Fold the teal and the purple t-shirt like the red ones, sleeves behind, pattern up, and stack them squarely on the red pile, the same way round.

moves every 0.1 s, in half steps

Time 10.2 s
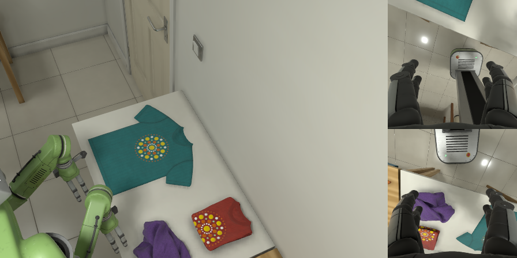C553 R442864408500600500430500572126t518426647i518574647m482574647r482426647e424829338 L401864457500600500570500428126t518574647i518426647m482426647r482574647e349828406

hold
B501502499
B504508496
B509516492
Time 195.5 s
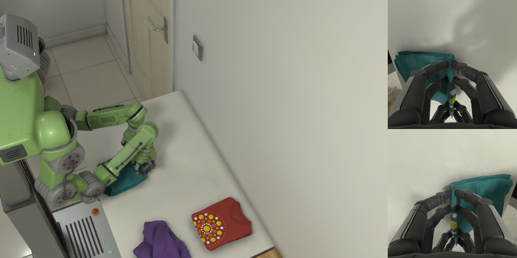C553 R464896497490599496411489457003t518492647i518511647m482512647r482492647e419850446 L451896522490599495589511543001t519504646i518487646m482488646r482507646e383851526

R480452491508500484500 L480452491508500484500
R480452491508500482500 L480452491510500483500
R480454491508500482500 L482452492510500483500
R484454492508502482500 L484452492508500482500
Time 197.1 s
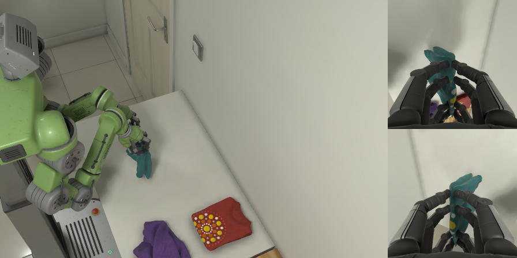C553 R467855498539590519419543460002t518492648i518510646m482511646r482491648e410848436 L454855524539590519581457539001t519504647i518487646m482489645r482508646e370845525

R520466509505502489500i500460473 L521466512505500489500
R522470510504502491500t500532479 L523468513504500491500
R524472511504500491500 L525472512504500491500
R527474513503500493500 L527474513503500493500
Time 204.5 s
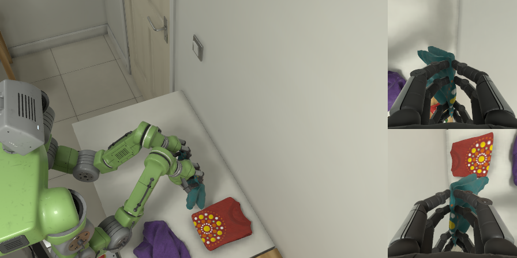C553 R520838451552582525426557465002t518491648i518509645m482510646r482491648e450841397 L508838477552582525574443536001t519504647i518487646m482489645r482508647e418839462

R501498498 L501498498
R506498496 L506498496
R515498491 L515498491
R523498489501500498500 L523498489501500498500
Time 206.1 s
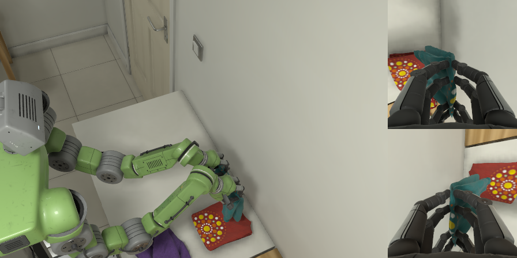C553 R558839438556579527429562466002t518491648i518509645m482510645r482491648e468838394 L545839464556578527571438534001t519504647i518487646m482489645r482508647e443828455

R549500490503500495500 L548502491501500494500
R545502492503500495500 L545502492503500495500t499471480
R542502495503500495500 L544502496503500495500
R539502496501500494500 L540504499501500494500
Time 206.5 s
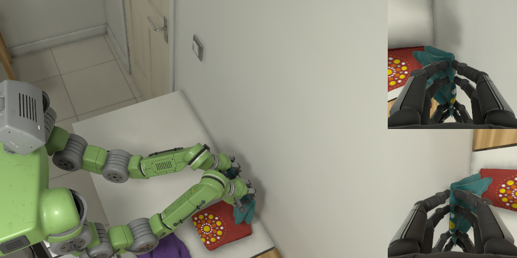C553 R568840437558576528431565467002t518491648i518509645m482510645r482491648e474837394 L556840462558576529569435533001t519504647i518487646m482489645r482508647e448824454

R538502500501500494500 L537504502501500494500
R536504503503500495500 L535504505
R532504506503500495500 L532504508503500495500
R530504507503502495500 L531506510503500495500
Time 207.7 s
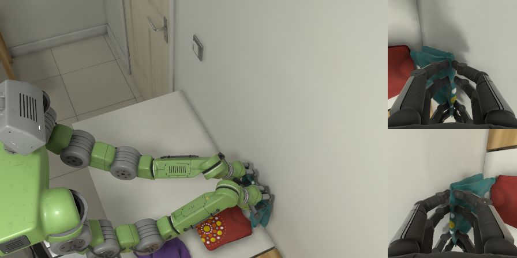C553 R584856441564571530436571469002t518491648i518509645m482510645r482491648e477838394 L572856466563571531564430531001t519504647i518487646m482490645r482508647e455821455

R494524499 L493524501501500498500
R496518500 L493520501
R496510500 L496512500
R496506500 L496506500m500538475
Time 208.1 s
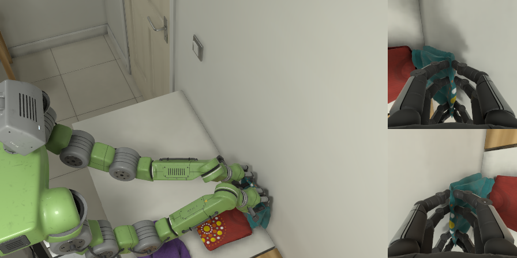C553 R584860440564571530436571469002t518491648i518509645m482510645r482491648e476840393 L571860467564571531564429531001t519504647i518487646m482490645r482508647e454822455

L496502500
hold
hold
hold
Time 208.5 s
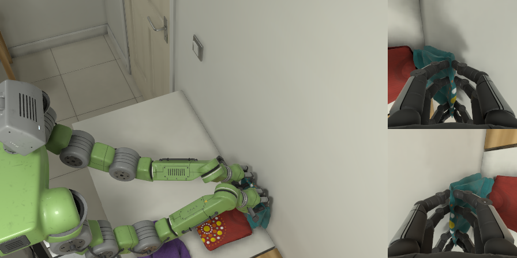C553 R584860440564571530436571469002t518491648i518509645m482510645r482491648e476840393 L571860466564571531564429531001t519504647i518487646m482490645r482508647e454823455

hold
hold
L495496502
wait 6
R497500501 L497500503
R497504501 L497504503
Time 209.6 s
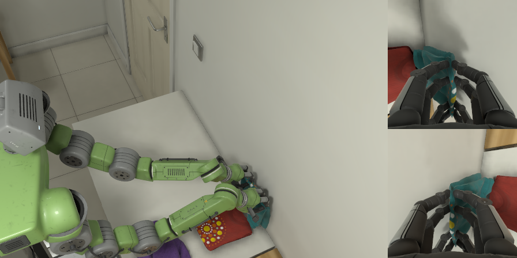C553 R584860440564571530436571469002t518491648i518509645m482510645r482491648e476840393 L571860467564571531564429531001t519504647i518487646m482490645r482508647e454823455

R497508501 L497510503
R496512500 L497514501
R494512499 L494512499
R488508497 L488506497
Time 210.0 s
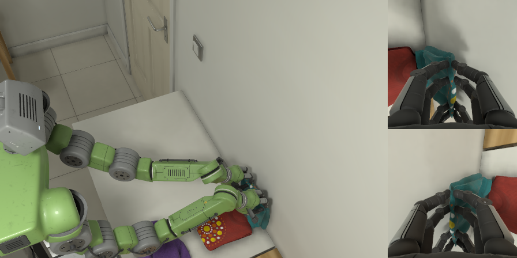C553 R584863440564571530436571469002t518491648i518509645m482510645r482491648e475841393 L571863467563571531564429531001t519504647i518487646m482490645r482508647e454823455

R477504492498500499500 L476502491498500499500
R466500487497500501500 L466502487496500500500
R463502485497500501500 L463502485
R466502484497500501500 L463502485497500501500
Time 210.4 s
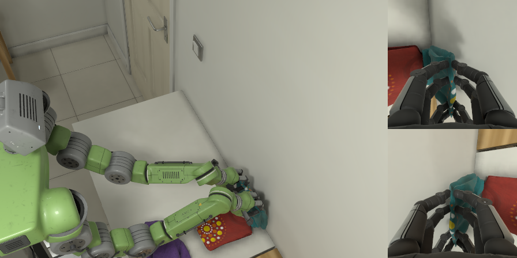C553 R578864438563572529436570468002t518491648i518509645m482510645r482491648e471844391 L565864464563572529564430532001t519504647i518487646m482490645r482508647e449829454

R467504485497500501500 L465504486
R469504486 L468506488497500501500
R468506488498500499500 L470506488
R468506488497500501500 L468506488
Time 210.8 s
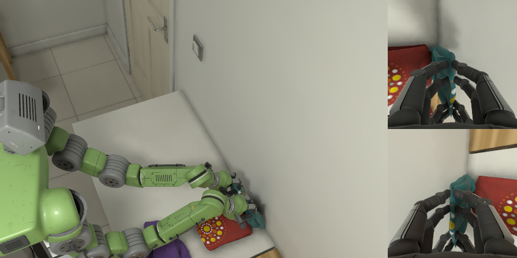C553 R572865435563572528436569467002t518491648i518509645m482510645r482491648e465847389 L559866461563572528564431533001t519504647i518487646m482490645r482508647e444834454

R468506488497500501500 L468506488
R471506487 L468508488497500501500
R471510487498500499500 L470508488
R471510487 L472508489
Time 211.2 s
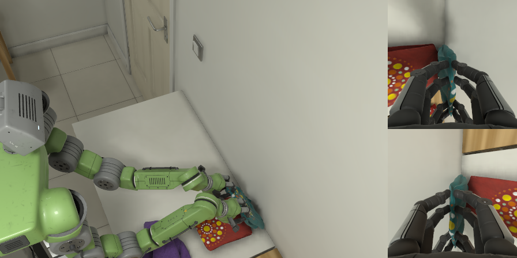C553 R566867432563573527435568466002t518491648i518509645m482510645r482491648e460850387 L553867458563573527565432534001t519504647i518487646m482490645r482508647e439838453

R470510488497500501500 L472512489498500499500
R472512489497500501500 L471514487
R472514489 L471514487497500501500
R472516489498500499500 L472514489497500501500
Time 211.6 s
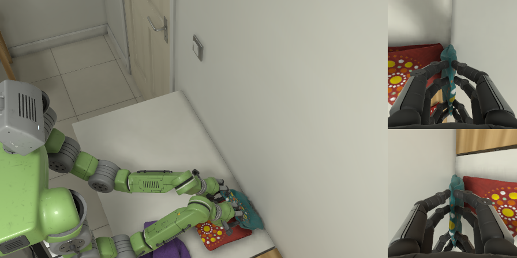C553 R560870429562574526435568465002t518491648i518509645m482510645r482491648e455852384 L547871455562574526565432535001t519504647i518487646m482490645r482508647e434841453

R473516487496500498500 L472516489
R472518489 L472518489498500499500
R474518490498500499500 L474518490496500498500
R474520490 L474520490
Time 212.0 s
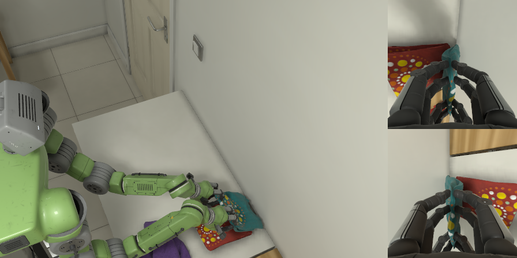C553 R555874427563574525435567464002t518491648i518509645m482510645r482491648e449854382 L542875453563574525565433536001t519504647i518487646m482489645r482508647e429845453

R475520488498500499500 L476518491
R476520489 L476520491
R476520489 L476520491
R477520492 L476520491
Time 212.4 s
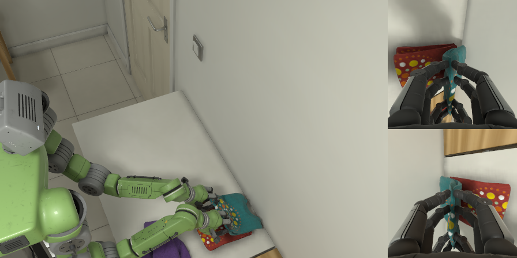C553 R550879424563574524435567464002t518491648i518509645m482510645r482491648e443856380 L537879451563574525565433536001t519504647i518487646m482489645r482508647e424848453

R477520492 L476520491
R478520490 L478522490
R478524490 L477524492
R480524491 L479524493
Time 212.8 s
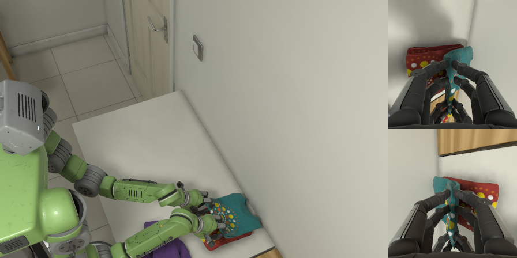C553 R546884422563574524435567464002t518491648i518509645m482510645r482491648e438857377 L533884448563574525565433536001t519504647i518487646m482489645r482508647e420850453

R479522493 L481522493
R484520492500500500500 L484520492
R485518493 L485516495
R489514495 L488512497
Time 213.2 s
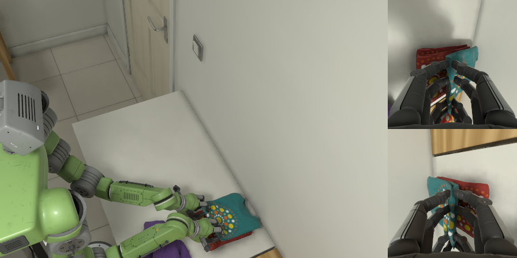C553 R543888421563574524435567464002t518491648i518509645m482510645r482491648e434858376 L530888447563574525565433536001t519504647i518487646m482489645r482508647e417852453

R492508498 L490510498
R494504499
L496502500
hold
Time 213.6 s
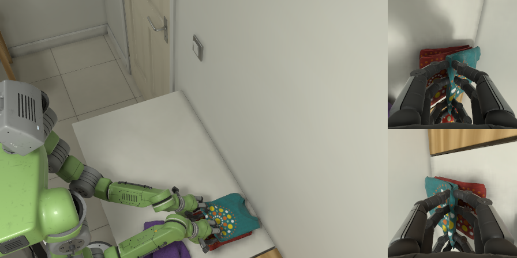C553 R542890420563574524435567464002t518491648i518509645m482510645r482491648e433858375 L529890447563574525565433536001t519504647i518487646m482489645r482508647e416852453

hold
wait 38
R496500498 L496500500
R494504499 L494502499
R490506498 L492506498
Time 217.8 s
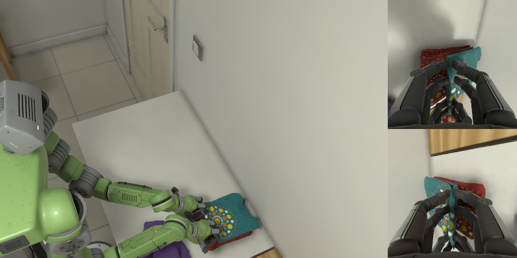C553 R541891420563574524435567464002t518491648i518509645m482510645r482491648e432859375 L528891446563574525565433536001t519504647i518487646m482489645r482508647e415852453

R488508497 L488508497
R486512496 L485512495
R485514495 L485514495
R485514495 L485514495
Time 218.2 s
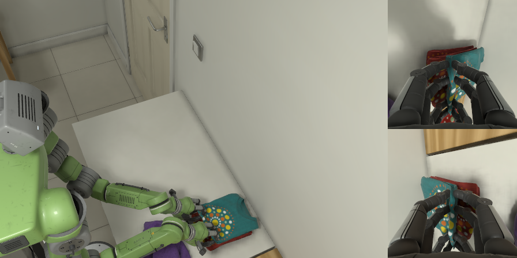C553 R539893419563574524435567464002t518491648i518509645m482510645r482491648e430859374 L526894445563574525565433536001t519504647i518487646m482490645r482508647e413853453

R485514493 L485514495
R485514493 L483514494
R484514492 L483514494
R483514494 L485514493
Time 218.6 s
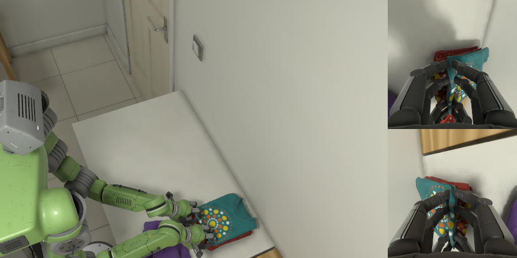C553 R536897418563574524435567464002t518491648i518509645m482510645r482491648e426859372 L523897444563574525565433536001t519504647i518487646m482489645r482508647e411854453

R485514493 L485514493
R487514494 L485514495
R487512494 L486514496
R488510497 L488512497
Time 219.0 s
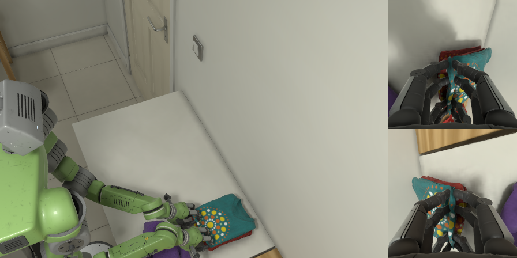C553 R534899417563574524435567464002t518491648i518509645m482510645r482491648e424859371 L521899443563573525564432536001t519504647i518488646m482489645r482508647e409855453

R492508498 L490512498
R495508497
hold
R498506499
hold
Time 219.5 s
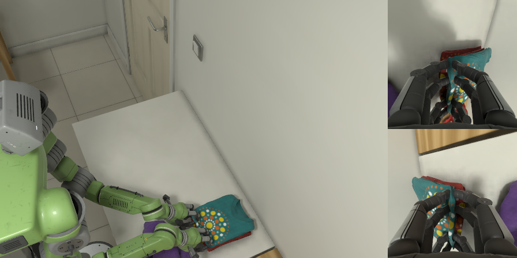C553 R533899416563574525435567464002t518491648i518509645m482510645r482491648e423859371 L520899442563573525564432536001t519504647i518487646m482489645r482508647e408855453

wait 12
R498502499t501530481i500464477m500463476r500540471 L497504503t500473482i500537476m500536477r500463473
R498500499t501516490i500479489m500478489r500524485 L497502503t500488491i500523488m500521489r500479486
R498496499t500497497i500501499m500500499r500500496 L496500500t500507498i500502498m500500499r500501497
R497492501t500490499i500511502m500510501r500490499 L496496500t499515500i500492501m500491501r500511500
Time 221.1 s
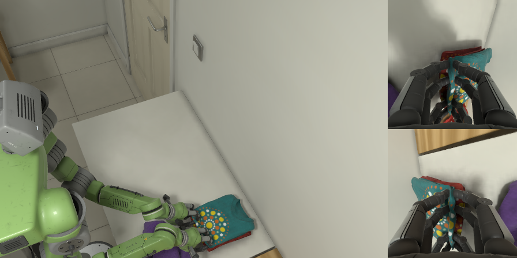C553 R533899416563574524435567464004t518489647i518508645m482510645r482489647e423859371 L520899442563574525565433536003t519508646i518489645m482489645r482510646e408856453

R497490501t500490499i500514502m500512501r500490499 L497490501t499515501i500490502m500489502r500512501
R497488501t500491500i500512501m500511501r500490500 L497488501t500512501i500490502m500490502r500511501
R498490499t500497500i500505500m500509501r500496500 L497490501t500503501i500496501m500496501r500504501
R498490499i500500501m500501500 L498492499t500499500i500499500m500500499
